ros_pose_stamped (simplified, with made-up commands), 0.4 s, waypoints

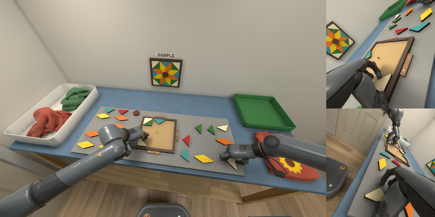R 346 -335 21, -1 1 -100, 35 94 0, 25, tips 18 18 108, 27 75 109, 6 44 74, -13 40 67. L 442 126 28, 0 1 -100, -77 64 1, 19, tips 17 -21 108, 26 -70 109, 6 -45 64, -13 -42 57. Base. Camera 130 0 633, 68 0 -73, -1 -100 0
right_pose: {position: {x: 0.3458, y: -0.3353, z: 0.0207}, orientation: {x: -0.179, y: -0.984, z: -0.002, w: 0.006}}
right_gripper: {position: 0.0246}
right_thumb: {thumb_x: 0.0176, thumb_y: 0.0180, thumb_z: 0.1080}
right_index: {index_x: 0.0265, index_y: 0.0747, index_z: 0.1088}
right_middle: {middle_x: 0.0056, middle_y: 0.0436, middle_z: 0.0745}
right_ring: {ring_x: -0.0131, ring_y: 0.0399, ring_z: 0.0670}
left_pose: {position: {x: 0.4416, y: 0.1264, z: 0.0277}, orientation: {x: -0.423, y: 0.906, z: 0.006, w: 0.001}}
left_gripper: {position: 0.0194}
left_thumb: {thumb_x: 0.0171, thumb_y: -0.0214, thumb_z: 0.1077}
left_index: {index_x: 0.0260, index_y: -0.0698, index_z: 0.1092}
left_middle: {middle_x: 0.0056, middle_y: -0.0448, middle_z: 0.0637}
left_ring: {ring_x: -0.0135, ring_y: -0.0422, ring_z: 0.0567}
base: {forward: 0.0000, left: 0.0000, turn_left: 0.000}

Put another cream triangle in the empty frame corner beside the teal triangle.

right_pose: {position: {x: 0.3459, y: -0.3356, z: 0.0206}, orientation: {x: -0.179, y: -0.984, z: -0.002, w: 0.006}}
right_gripper: {position: 0.0176}
right_thumb: {thumb_x: 0.0176, thumb_y: 0.0230, thumb_z: 0.1080}
right_index: {index_x: 0.0260, index_y: 0.0671, index_z: 0.1088}
right_middle: {middle_x: 0.0056, middle_y: 0.0438, middle_z: 0.0744}
right_ring: {ring_x: -0.0131, ring_y: 0.0399, ring_z: 0.0671}
left_pose: {position: {x: 0.4415, y: 0.1266, z: 0.0279}, orientation: {x: -0.423, y: 0.906, z: 0.006, w: 0.001}}
left_gripper: {position: 0.0044}
left_thumb: {thumb_x: 0.0171, thumb_y: -0.0225, thumb_z: 0.1077}
left_index: {index_x: 0.0260, index_y: -0.0673, index_z: 0.1087}
left_middle: {middle_x: 0.0056, middle_y: -0.0448, middle_z: 0.0636}
left_ring: {ring_x: -0.0133, ring_y: -0.0414, ring_z: 0.0571}
